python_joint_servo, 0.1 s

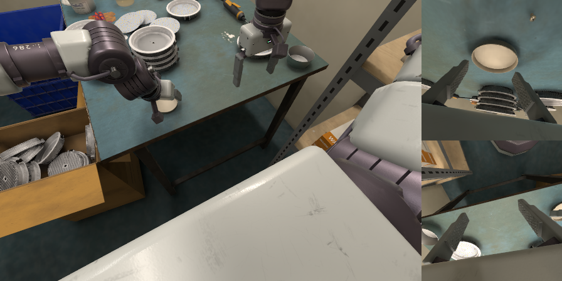R joints -32 135 30 120 -61 26 151, 426 -335 136, 0 0 -100, 0 100 0, 104. L joints 97 5 -105 97 -58 -24 148, 567 -96 31, 47 -28 -84, 52 85 0, 90. Torso joints 570. Camera 114 -33 503, 43 -23 -87, -46 -89 0
right.servo_j([-0.565, 2.352, 0.527, 2.088, -1.066, 0.451, 2.629])
right.gripper.move(0.104)
left.servo_j([1.700, 0.083, -1.826, 1.700, -1.018, -0.411, 2.591])
left.gripper.move(0.090)
torso.move(0.570)

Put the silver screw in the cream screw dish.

right.servo_j([-0.565, 2.354, 0.528, 2.087, -1.066, 0.452, 2.630])
left.servo_j([1.775, 0.076, -1.772, 1.685, -1.131, -0.242, 2.624])
left.gripper.move(0.053)
